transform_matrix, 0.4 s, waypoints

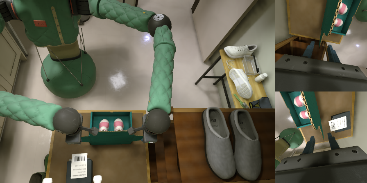R 891 100 290, 2 6 -100, 97 -22 1, 44. L 952 375 291, -2 -7 -100, -98 22 0, 45. Base. Camera 1095 181 1133, -38 23 -90, 25 96 14
right matrix: 0.223 0.975 0.020 0.891 0.972 -0.224 0.063 0.100 0.066 0.005 -0.998 0.290; gripper: 0.044
left matrix: -0.219 -0.976 -0.018 0.952 -0.973 0.219 -0.066 0.375 0.069 0.003 -0.998 0.291; gripper: 0.045
base: 0.000 0.000 0.000

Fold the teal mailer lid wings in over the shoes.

right matrix: 0.215 0.976 0.018 0.889 0.975 -0.216 0.062 0.096 0.064 0.004 -0.998 0.240
left matrix: -0.219 -0.976 -0.019 0.947 -0.973 0.219 -0.067 0.372 0.070 0.004 -0.998 0.241
